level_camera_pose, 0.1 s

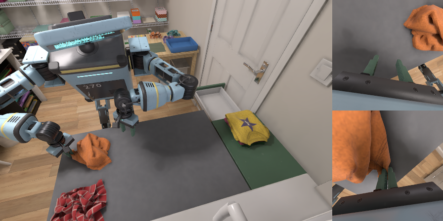R -523 773 402, 1 100 -1, -38 0 -92, 4. L -191 640 458, -5 100 -8, -89 -1 46, 49. Base. Camera 1553, 0 73 69, 100 0 0
R369693351501600499462500408004 L452660364495600492411499546049 B500500500

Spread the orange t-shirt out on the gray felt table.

R370689351503600499463501407000 L453660365495599491413500548052
